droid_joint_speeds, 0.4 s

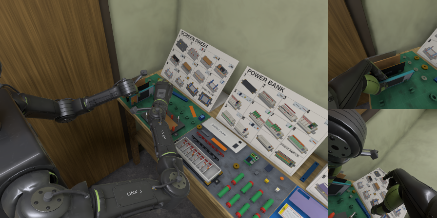R joints 62 18 -79 81 -22 -22 82, 635 94 186, 62 43 -65, 47 46 75, 58, tips 15 -3 124, 15 97 125, 6 44 74, -9 40 66, -21 39 60. L joints 36 15 -30 84 -15 -99 114, 600 265 68, 47 -2 -88, -5 -100 0, 1, tips 15 -36 125, 24 -51 126, 6 -53 125, -10 -40 64, -21 -40 58. Torso joints 459. Base. Camera 116 -487 862, 47 52 -72, 75 -66 1

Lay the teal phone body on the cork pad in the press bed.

[0.00, 0.00, 0.00, 0.00, 0.00, 0.00, 0.00, 0.39, 0.000, 0.000, 0.000, 0.000, 0.000, 0.000, 0.000, 0.000, 0.000, 0.000, 0.000, 0.000, 0.000, 0.000, 0.000, 0.15, 0.02, 0.06, 0.19, 0.06, -0.25, -0.18, 1.00, 0.001, -0.006, -0.004, 0.000, 0.006, -0.002, -0.001, 0.004, -0.002, 0.000, 0.000, -0.007, -0.001, 0.000, -0.006, 0.000, 0.000, 0.000, 0.000]
